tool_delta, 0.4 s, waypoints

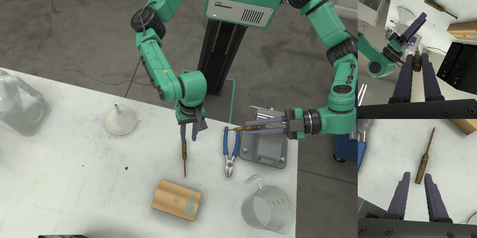R 83 763 289, 5 95 -29, -97 -2 -22, 26. L 249 637 277, -94 34 1, 17 49 -85, 14. Camera 836, 6 90 42, 100 -7 0

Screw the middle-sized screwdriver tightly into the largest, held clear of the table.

R493509514496495523500 L500499500500500422486
